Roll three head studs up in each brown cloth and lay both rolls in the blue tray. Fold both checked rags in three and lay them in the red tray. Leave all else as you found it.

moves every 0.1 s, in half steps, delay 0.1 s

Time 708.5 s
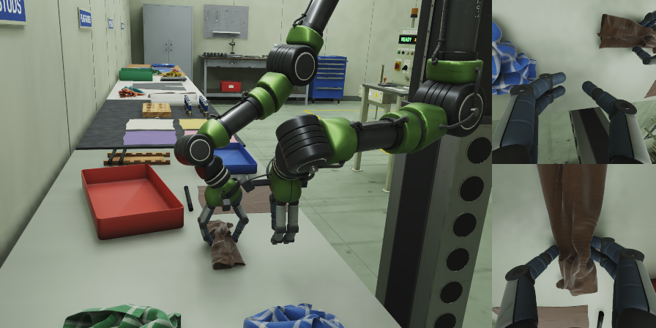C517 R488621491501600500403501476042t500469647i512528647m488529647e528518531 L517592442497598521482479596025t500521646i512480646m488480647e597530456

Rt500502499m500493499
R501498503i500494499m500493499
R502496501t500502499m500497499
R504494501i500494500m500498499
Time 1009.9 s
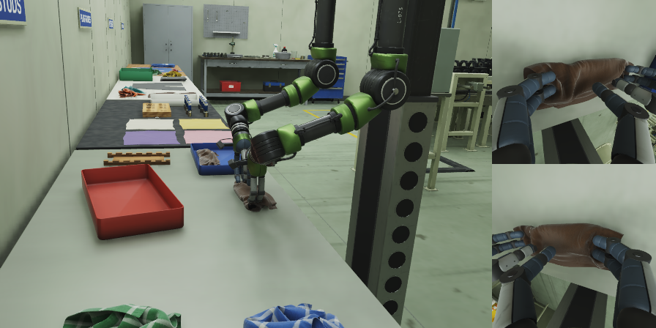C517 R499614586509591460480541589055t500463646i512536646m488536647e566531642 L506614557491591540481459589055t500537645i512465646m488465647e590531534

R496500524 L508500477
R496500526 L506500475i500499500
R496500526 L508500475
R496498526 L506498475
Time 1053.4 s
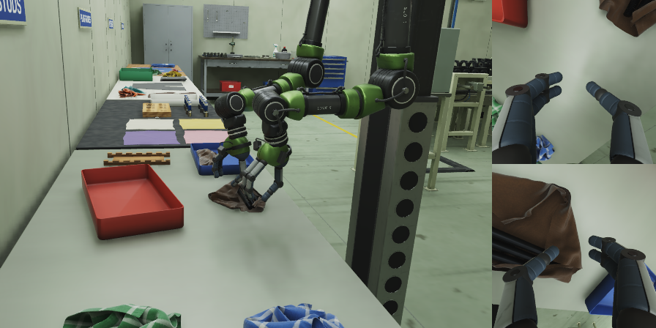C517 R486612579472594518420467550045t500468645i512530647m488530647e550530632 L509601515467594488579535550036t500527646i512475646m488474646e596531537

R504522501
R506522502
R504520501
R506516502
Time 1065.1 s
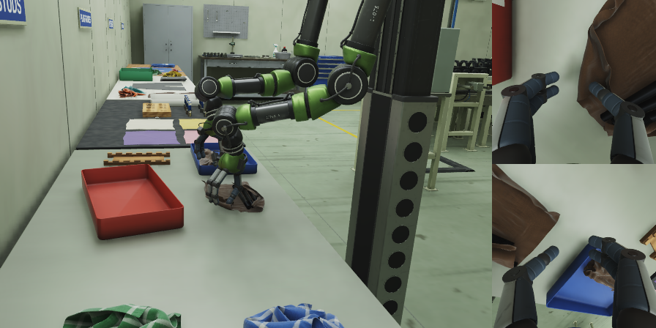C517 R468604606478597514419474552045t500468645i512530647m488530647e546530636 L484618547476594476567534566045t500532646i512470646m488470647e566529537

L482500484
L485500482
L485500482
L485500482
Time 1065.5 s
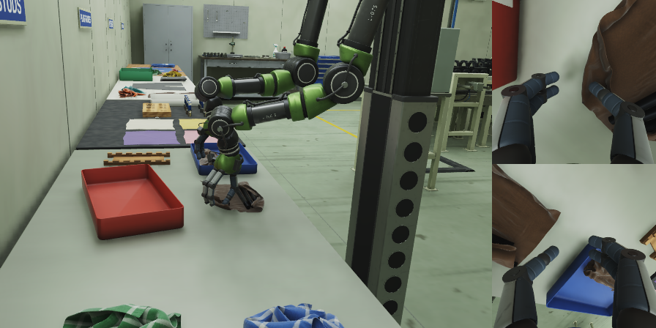C517 R468604606478597514419474552045t500468645i512530647m488530647e546530636 L480618544476594476567534566045t500532646i512470646m488470647e562528536

L485500482
L485500482
L483500482
L482500484
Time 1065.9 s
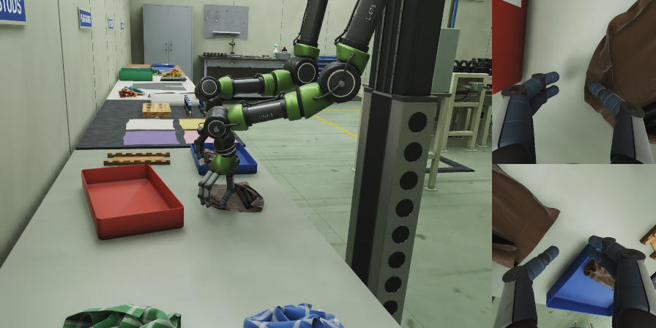C517 R468604606478597514419474552045t500468645i512530647m488530647e546530636 L478618541476594476567534566045t500532646i512470646m488470647e559528536

L482500484
L484500484
hold
L494500492
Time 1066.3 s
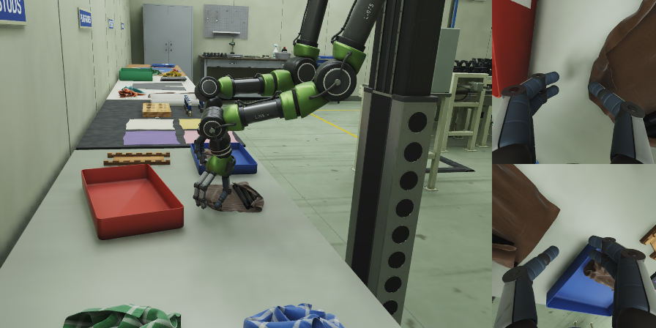C517 R468604606478597514419474552045t500468645i512530647m488530647e546530636 L475618539476594476567534566045t500532646i512470646m488470647e557527535

hold
L501500498t500500499
hold
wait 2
R515500494499498497500t500496501i500505500m500505500 L501498498t500500501
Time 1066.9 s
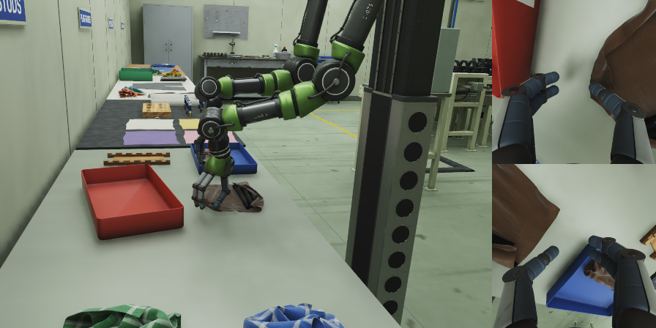C517 R468604606478597514419474552045t500468645i512530647m488530647e546530636 L475618538476594476567534566045t500531645i512470646m488470647e556527535

R527502490497496495500t500488501i500513500m500513500 L497496495
R545504479496492492500t500480500i500520499m500520499 L494490492
R556506472493490489500t500482500i500518500m500518500 L492484491
R564508466492488487500 L494474494
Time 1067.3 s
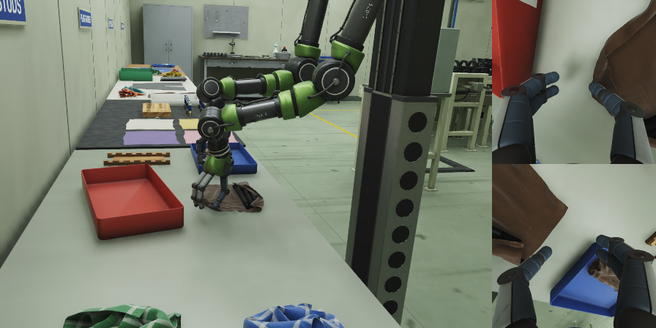C517 R474604603481598512416478550080t500451646i512547647m488547647e549530636 L474617537476594476567534566045t500532646i512470646m488470647e556526535

R564508464492488487500i500506500 L497464497
R563510464492486485500 L501456498
R561510463492486485500 L503452499
R557510460492488487500 L509458499500504500500
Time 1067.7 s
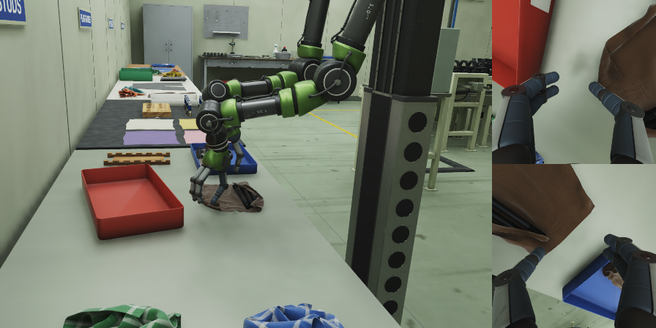C517 R482606598487599507412485545089t500446646i512553647m488552647e551531637 L473612537476594476567534566045t500532646i512470646m488470647e557527535

R556510457491488489500 L516466495500510500500
R556510453490488491500 L533474488500514500500
R554508451490488491500 L552478483500518500500
R552508450492488491500 L571482477500518500500
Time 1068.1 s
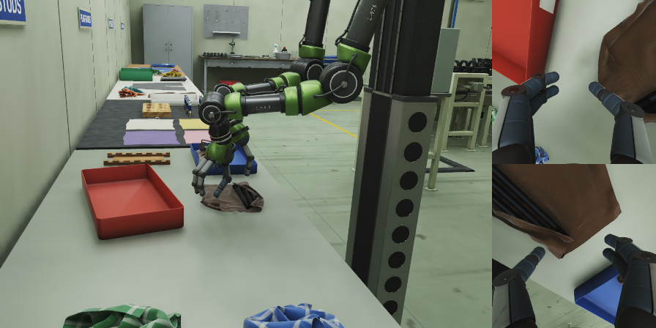C517 R492608590493600501408493539089t500446646i512553647m488552647e553531637 L477607535474594478571534562045t500532646i512470646m488470647e563529534

R550510451492490491500 L584486475499520502500
R542510457492490491500 L592490478499520502500
R533512464490490491500 L592492482500520500500
R523514476492490491500 L588496489500518500500
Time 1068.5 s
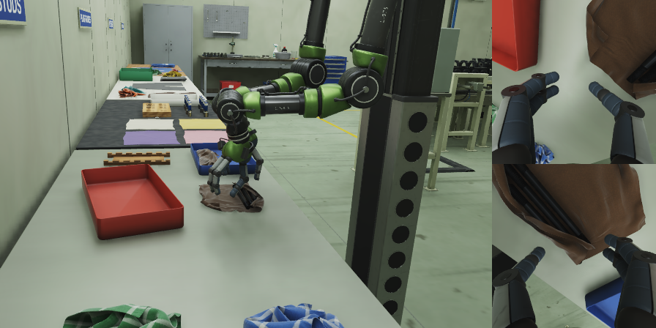C517 R499609583498600497406499534089t500446646i512553647m488552647e553531636 L490605532471594481577534554045t500532646i512470646m488470647e578531534

R515516486494492494500 L582500493498516499500
R508522494495494496500 L578502499498516499500
R503524497 L575504502500514500500
R502524501 L566506503500512500500
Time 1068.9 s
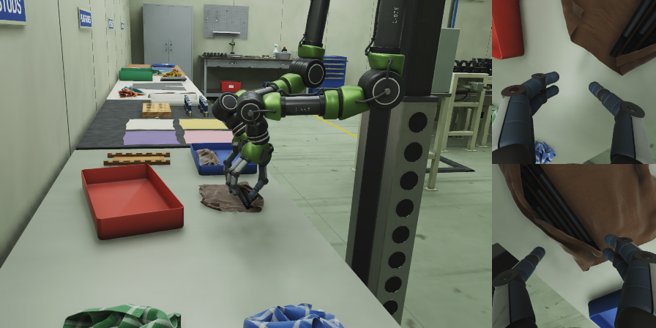C517 R500612581501600494405503530089t500446646i512553647m488552647e552531635 L501605531470594483581534548045t500532646i512470646m488470647e587531534

R502520501 L554506503500508500500
L535504503500506500500
hold
hold
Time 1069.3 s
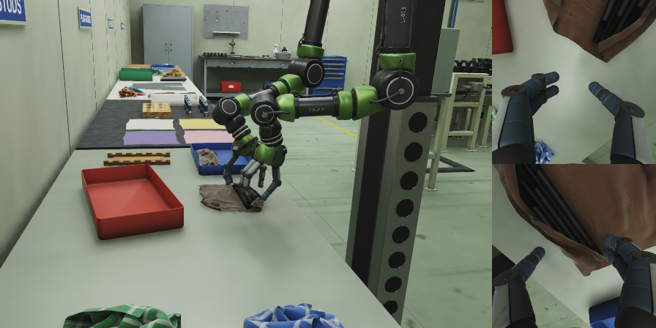C517 R500615581501600494405503530089t500446646i512553647m488552647e551530634 L509606532469594484583534544045t500532646i512470646m488470647e596531534

hold
hold
R506500502
R512500502
R520498504
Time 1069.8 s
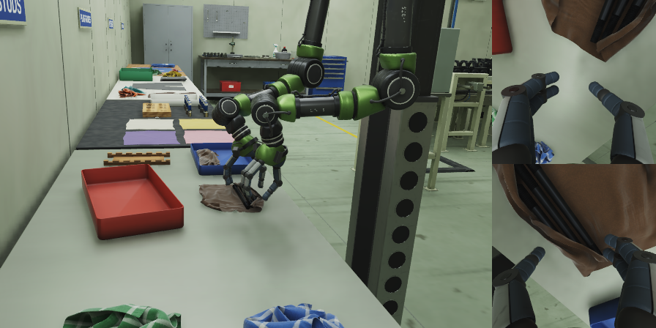C517 R501615581501600494405503530089t500446646i512553647m488552647e551530635 L509606532469594485583534543045t500532646i512470646m488470647e596531534

R525498506
R529498508
R531498508
R534500507
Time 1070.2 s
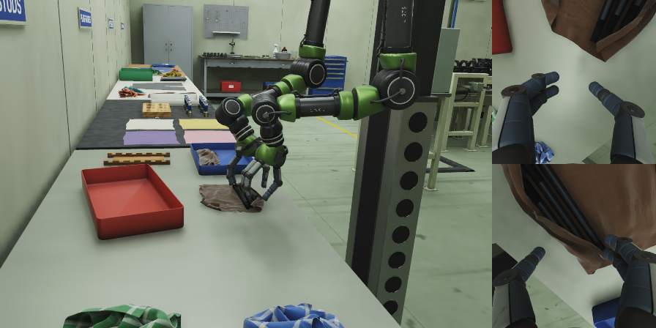C517 R503615582501600494405503530089t500446646i512553647m488552647e553531636 L509606532469594485583534543045t500532646i512470646m488470647e596531534

R532500506
R532500506
R531500508
R531498508
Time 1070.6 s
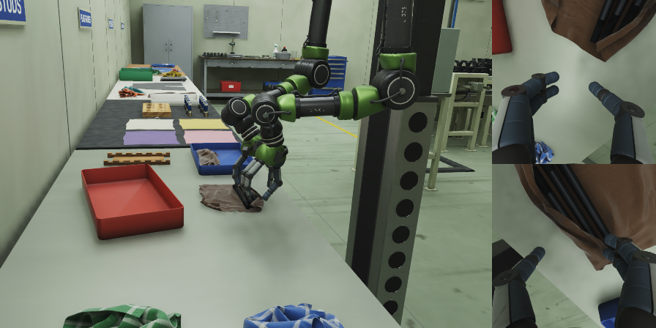C517 R508615583501600494405503530089t500446646i512553647m488552647e557531639 L509606532469594485583534543045t500532646i512470646m488470647e596531534

R533498509
R534498507
R534500507
R533500509
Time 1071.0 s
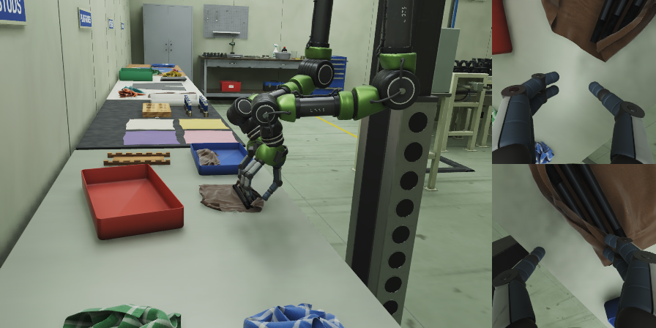C517 R514615584501600494405503530089t500446646i512553647m488552647e562531642 L509606532469594485583534543045t500532646i512470646m488470647e596531534

R531500508
R527500507
R522500505
R514498502
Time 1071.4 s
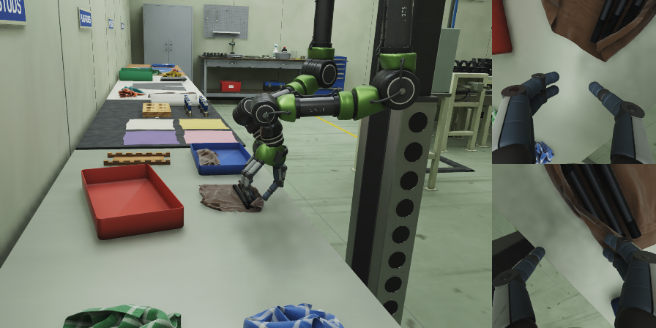C517 R518615585501600494405503530089t500446646i512553647m488552647e564531644 L509606532469594485583534543045t500532646i512470646m488470647e596531534

hold
hold
hold
hold
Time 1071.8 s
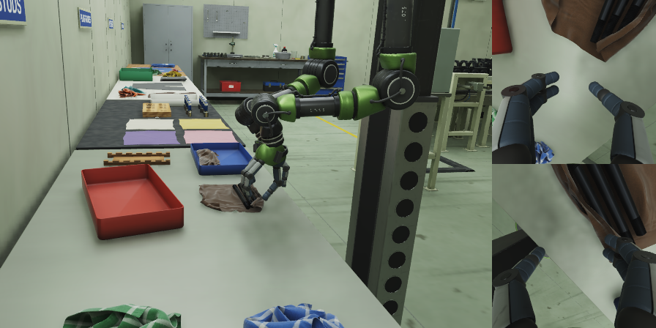C517 R519615585501600494405503530089t500446646i512553647m488552647e565531645 L509606532469594485583534543045t500532646i512470646m488470647e596531534

R502502501503500499500
R504506501505500497500
R504510499508500494500
R506512500510500495500
R506512500510500495500
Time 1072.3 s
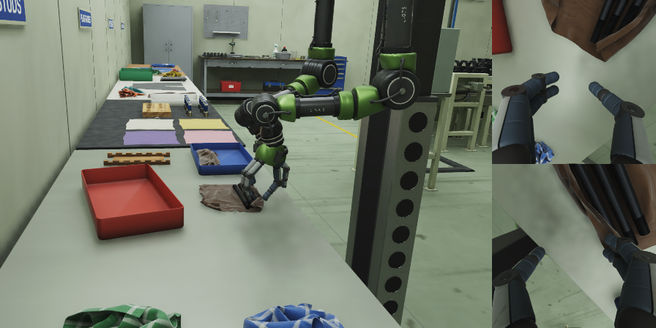C517 R520616585503600497405504530089t500446646i512553647m488552647e564531644 L509606532469594485583534543045t500532646i512470646m488470647e596531534

R508514501508500494500
R510512501506500496500
R509510503505500497500
hold
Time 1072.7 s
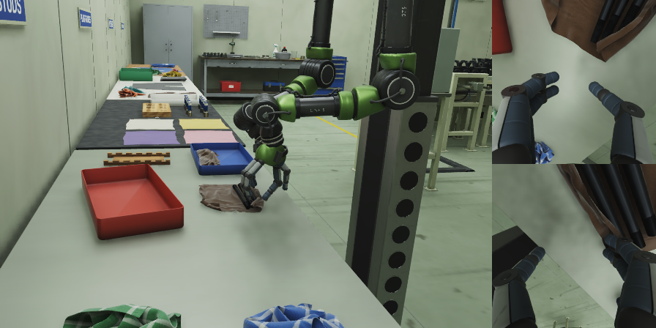C517 R521619585506600501405505530089t500446646i512553647m488552647e562531642 L509606532469594485583534543045t500532646i512470646m488470647e596531534

hold
R504500501
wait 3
R502500501
hold
R502502501
R504502501
